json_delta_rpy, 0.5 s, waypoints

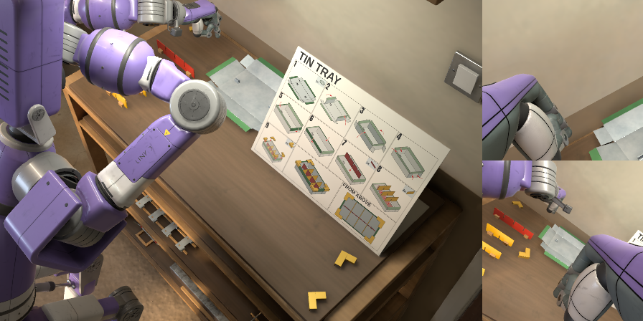R 355 40 253, -1 0 -100, 100 0 -1, 0, tips 21 44 80, 18 48 125, 6 44 74, -10 40 66. L 707 133 137, 34 -16 -93, -94 2 -35, 0, tips 21 -44 80, 18 -48 125, 6 -44 74, -10 -40 66. Base. Camera -50 -818 1184, 39 45 -80, 74 -67 -1

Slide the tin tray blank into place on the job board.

{"right": {"position": {"x": 77.2, "y": -72.3, "z": -48.7}, "rotation": {"roll": -4.9, "pitch": -8.3, "yaw": 17.0}, "thumb": {"thumb_x": 0.7, "thumb_y": -0.1, "thumb_z": 0.5}, "index": {"index_x": -0.1, "index_y": 0.4, "index_z": 0.2}, "middle": {"middle_x": -0.2, "middle_y": -0.5, "middle_z": 0.0}, "ring": {"ring_x": 0.0, "ring_y": 0.0, "ring_z": -0.1}}, "left": {"position": {"x": 48.6, "y": -20.3, "z": -55.2}, "rotation": {"roll": 0.3, "pitch": 0.3, "yaw": -0.4}, "thumb": {"thumb_x": -0.1, "thumb_y": -0.7, "thumb_z": -0.4}, "index": {"index_x": -0.4, "index_y": 0.0, "index_z": -0.1}, "middle": {"middle_x": 0.0, "middle_y": 0.3, "middle_z": 0.4}, "ring": {"ring_x": 0.0, "ring_y": 0.0, "ring_z": -0.1}}, "base": {"forward": 0.0, "left": 0.1, "turn_left": 0.0}}
